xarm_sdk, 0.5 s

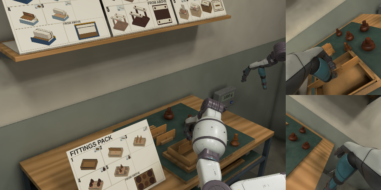R 725 -245 267, 0 0 -100, 100 0 0, 119, tips 21 -14 152, 30 130 154, 6 130 155. L 691 308 109, -7 -2 -100, -100 2 7, 0, tips 23 -48 154, 31 -66 153, 6 -66 152. Base. Camera -192 1451 1026, 68 -60 -43, -65 -76 3
right.set_servo_cartesian([725.3, -245.0, 266.8, -180.0, 0.0, 90.0])
right.set_gripper_position(850)
right.move_thumb(21.3, -13.6, 151.9)
right.move_index(30.0, 129.6, 153.6)
right.move_middle(5.7, 130.2, 154.5)
left.set_servo_cartesian([690.9, 307.9, 109.1, 175.8, -1.3, -91.0])
left.set_gripper_position(0)
left.move_thumb(23.1, -48.0, 153.5)
left.move_index(30.7, -66.1, 152.8)
left.move_middle(6.4, -66.1, 151.9)
base.move(0.0, 0.0, 0.0)

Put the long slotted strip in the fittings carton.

right.set_servo_cartesian([725.5, -244.8, 266.6, -180.0, 0.0, 90.0])
left.set_servo_cartesian([690.9, 307.9, 75.5, 175.8, -1.3, -91.0])
left.set_gripper_position(3)
left.move_thumb(23.9, -75.3, 142.7)
left.move_index(29.4, -49.9, 145.1)
left.move_middle(6.5, -54.8, 146.3)
